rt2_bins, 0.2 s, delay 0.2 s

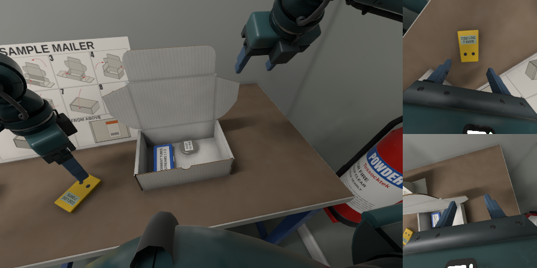R 456 -209 1048, 60 -1 -80, -1 -100 0, 64. L 388 226 888, 0 0 -100, 79 62 0, 82. Base. Head -11 45. Camera 109 -16 1206, 70 -14 -70, -20 -98 0

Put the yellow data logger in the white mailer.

0 128 128 128 128 128 128 106 127 129 126 128 128 148 65 128 128 128 128 128
